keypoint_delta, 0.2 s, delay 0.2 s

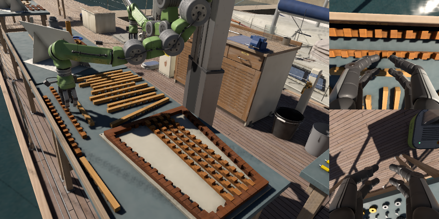R -207 548 1835, 0 100 0, 28 0 -96, 23, tips 18 -19 146, 18 19 146, -18 19 146, -18 -19 146. L -407 588 957, 0 100 0, -60 0 80, 21, tips 18 19 147, 18 -18 146, -18 -18 147, -18 18 147. Base. Camera 633, 4 52 85, 100 -7 0

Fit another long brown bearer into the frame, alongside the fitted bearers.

R500500500501500496499500504t500500501i500500500m500500500r500500500 L499483500499500504504500497t500500500i500499500m500499500r500501500 B500500500
